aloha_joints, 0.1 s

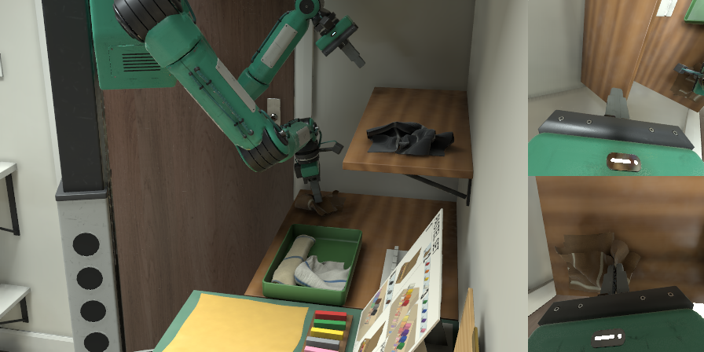R joints 36 -3 -76 67 22 -76 82, 516 119 846, 24 1 -97, -20 -98 -6, 4. L joints 28 2 -14 118 12 -102 -86, 626 121 1234, 63 -24 -74, -70 23 -68, 0. Torso joints 882. Base. Camera 113 -1744 1629, 12 93 -35, 99 -13 -1
[0.494, 0.033, -0.251, 2.065, 0.216, -1.778, -1.502, 0.00, 0.631, -0.045, -1.328, 1.168, 0.376, -1.318, 1.423, 0.03, 0.882, 0.000, 0.000, 0.000]

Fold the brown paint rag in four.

[0.494, 0.033, -0.251, 2.065, 0.216, -1.778, -1.502, 0.03, 0.638, -0.046, -1.353, 1.194, 0.366, -1.289, 1.370, 0.04, 0.882, 0.000, 0.000, 0.000]
